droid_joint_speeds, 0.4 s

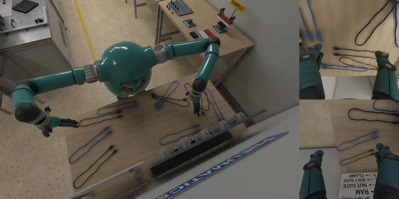R joints -11 99 59 108 110 -115 -64, 315 -464 255, 0 0 -100, 0 100 0, 126, tips 0 -75 146, 12 74 147, -12 74 147. L joints 117 92 -95 121 100 -85 47, 409 329 131, 1 13 -99, -100 9 0, 126, tips 0 75 145, 12 -73 147, -12 -74 146. Torso joints 444. Base. Camera 673 -126 974, -42 20 -88, 40 92 2

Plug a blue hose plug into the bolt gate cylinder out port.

[0.00, 0.01, -0.01, 0.00, 0.00, 0.01, 0.00, 0.00, 0.000, 0.000, 0.000, 0.000, 0.000, 0.000, 0.000, 0.000, 0.000, -0.06, -0.11, 0.00, -0.16, -0.03, 0.04, -0.06, 0.08, 0.000, -0.026, 0.000, 0.000, 0.021, 0.000, 0.000, 0.023, 0.000, 0.000, 0.000, 0.000, 0.000]
